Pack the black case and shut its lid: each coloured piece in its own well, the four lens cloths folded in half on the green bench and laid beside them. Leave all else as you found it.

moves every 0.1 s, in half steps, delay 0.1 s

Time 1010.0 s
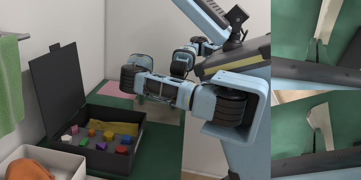C523 R557639522500600500478500402002e594570587 L516638531500600500478500402002e502575455

R503518521 L504520518
R503518519 L504518518e515504517
R503520521 L505518520
R505520520 L505520520
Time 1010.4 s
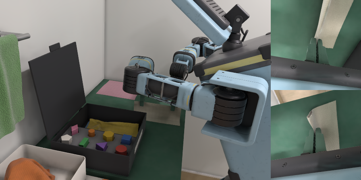C523 R558643526500600500478500402002e598571589 L517642535500600500478500402002e506577459

R505520520 L505520520
R503518521 L503518521
R505518520 L505518520
R505518520 L507518519
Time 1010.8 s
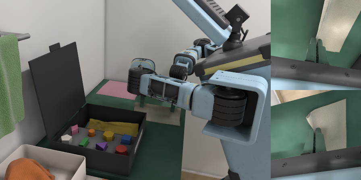C523 R559647530500600500478500402002e602574591 L518646539500600500478500402002e510580464

R506518522 L505518520
R505518520 L505518520
R503516519 L504516518
R503514516 L503514516
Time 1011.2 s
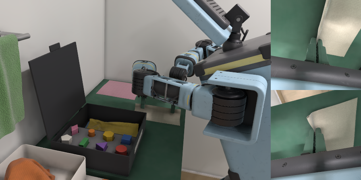C523 R560651534500600500478500402002e605575592 L519650543500600500478500402002e514583468

R504512513 L502512513
R503508510 L503508510
R500504504
hold
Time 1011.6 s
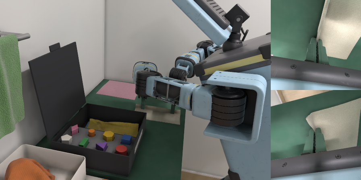C523 R560653536500600500478500402002e607576593 L519651545500600500478500402002e517584470

hold
hold
R502500504500500500516 L502502504500502500516
R502500508500502500524 L502502508500502500524
R503498510 L503498510
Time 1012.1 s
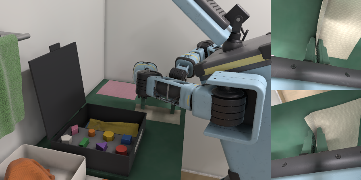C523 R560653537500600500478500402022e608576593 L519652546500600500478500403020e518584470

R502494508500500500514 L503496510500500500516
R501492506 L501492506
R499490503500500500512 L501490502500500500512
R500486500 L500486500
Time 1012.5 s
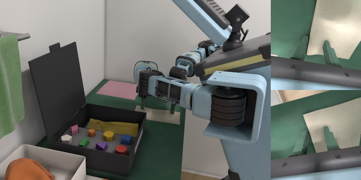C523 R561651538500600500478500403048e610575593 L520650547500600500478500403048e519584471

R502484499 L500484500
R500484500 L500484500
R500486500 L500486500
L500492500
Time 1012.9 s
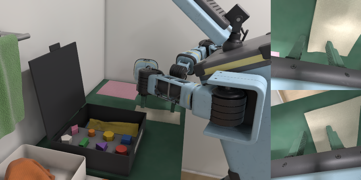C523 R561648538500600500478500403048e610574594 L520647547500600500478500403048e518582471

R500498500
hold
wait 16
R500506500500500500496 L498504501499500498496
R498512501 L498510501
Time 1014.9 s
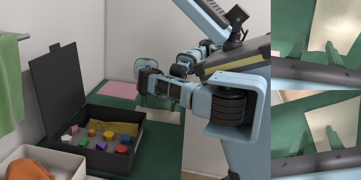C523 R561648538500600500478500403048e610574594 L520647547500600500478500403048e519582471

R498518501 L500516500502500499500
R500518500 L500518500
R499516498 L500516500500500500500
R500514500 L500514500
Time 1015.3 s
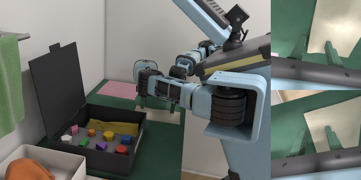C523 R560651538500600500478500403044e609576593 L519650547501600501478501403044e519584471

R500512500 L500512500
R500508500 L500508500
hold
hold
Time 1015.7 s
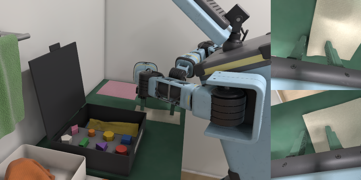C523 R560653538500600500478500403044e609577593 L519652548501600500478501403044e519585471

L500500500
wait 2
R500502500 L500502500
R500504500 L500504500
R500506500 L500506500
R500506500 L500506500
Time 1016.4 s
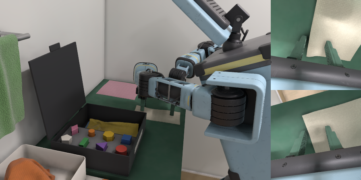C523 R560654538500600500478500403044e609577593 L519653548501600500478501403044e520586471

R500506500 L500506500
hold
L500506500
R500506500
hold
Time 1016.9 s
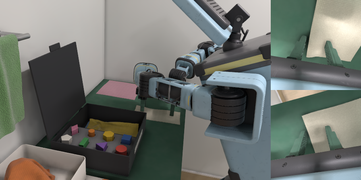C523 R560654538500600500478500402043e609578593 L519653548500600500478500403044e520586472

hold
R500504500
R498504496 L498506496
R499504494500500500495 L499506494502500499494
R498504492 L498504492
R498504492500500500493 L498504492500500500494
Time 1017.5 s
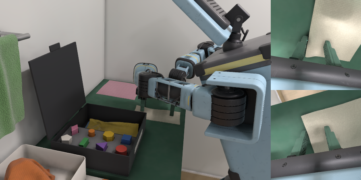C523 R560654537500600500478500402038e608578593 L519653547500600501477501403038e518586470

R499506494 L496506493
R499504494500500500493 L497506495500500500493
R498504492 L496504493
R499506494502500499495 L496506493502500499495
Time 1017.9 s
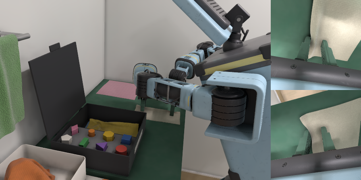C523 R560654536500600499478499402025e607578593 L519653545500600500477500403025e517586469

R499506494 L496506493
R499506494500500500494 L496506493500500500494
R498506492 L496504493
R499504494500500500496 L497506495500500500495
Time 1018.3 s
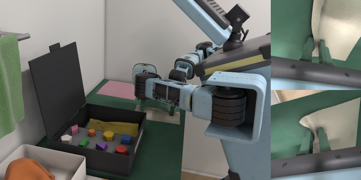C523 R559654535499600500478500402014e606578592 L519653544500600501477501403014e515586468

R498506492 L496506493
R499506494500500500495 L497504495500498500495
R501504497499500498495
L499506498
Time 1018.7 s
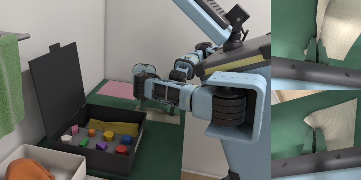C523 R559654534500600500478499402005e605579592 L518653543500600501478501402003e514586467

R500506500
hold
R500504500500500500490
L499506498499500498500
R500506500
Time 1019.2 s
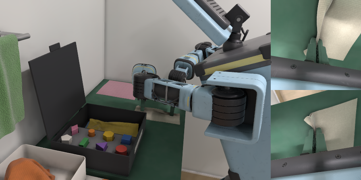C523 R559654534500600499478499402004e605579592 L518653543500600501478501402003e514586467

hold
hold
hold
R500504500
hold
hold
R500506500
L499504498
hold
R500504500 L499506498
hold
hold
R500506500
hold
hold
hold
R500504500
hold
hold
R500506500
hold
hold
hold
R500504500
hold
hold
R500506500
hold
hold
hold
R500504500
hold
hold
R500506500
hold
hold
hold
R500504500
hold
hold
R500506500
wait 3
R501496497 L498498496
R499484494502502499500 L496486493
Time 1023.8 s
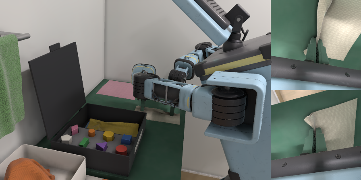C523 R559654533500600499478499402004e605579592 L518653543501600501478501403003e514586467

R497468490 L495468489
R497458486 L496458487
R497452484 L494454483
R492450484 L489452483498500501500
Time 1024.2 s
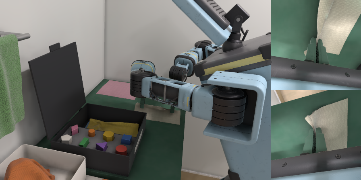C523 R559646531500600500477500403004e603575591 L517645540501600501478501402003e510582463

R488450484 L486452485
R485452483 L484452486
R483454484 L481452485
R480454483e476468487 L479454484e483468479
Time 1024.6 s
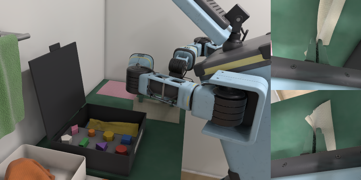C523 R555635527500600500477500403004e599569589 L514634536500600500478500403003e506576460

R479454484 L479454484
R479454484 L477454485
R479454484 L477456485
R478454482 L477454485
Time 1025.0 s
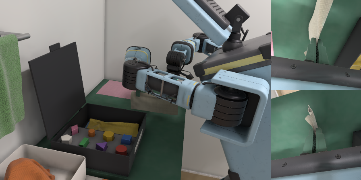C523 R551625524500600500477500403004e594563586 L510624533500600500478500403003e503570456

R479454484 L477454485
R479456484 L477456485
R479454484 L476456483
R478456482 L476456483
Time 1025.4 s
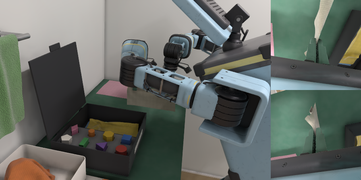C523 R546616520500600501477501403004e590558583 L505615529500600500478500403003e501566453

R475458481e478470477 L471458483
R472462478 L469462482
R466466477 L464466477
R463472474498500501500 L461472475498500501500e489482478
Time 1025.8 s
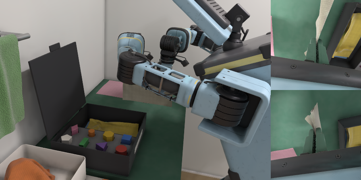C523 R540607516500600501477501403004e584553578 L499606525500600500477500403003e499562449

R460480473 L457480472e489482477
R459486471496500500500 L455486473496500502500
R456492470 L455492471
R456498470 L452496470496500502500
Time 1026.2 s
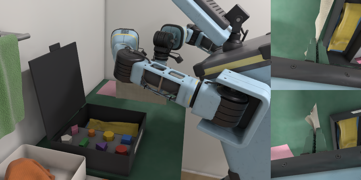C523 R531604510500600498477498403004e577552571 L490603519500600498477498403003e497559444

R456500470498500501500 L452500470
R455500468496500502500 L452500470496500502500
R456500470496500502500e472498467 L452500470
R456502470496500502500 L453500472496498502500
